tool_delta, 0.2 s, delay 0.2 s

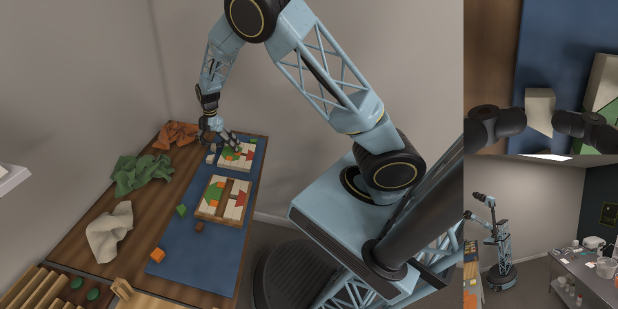R -67 650 815, 7 100 0, 99 -7 -14, 22, tips 0 -25 158, 30 115 165, 0 20 160, -30 115 165. Camera 687, 2 65 76, 100 -3 0

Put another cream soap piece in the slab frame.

R498502479500500500485t500502499i500492505m500495498r500494505
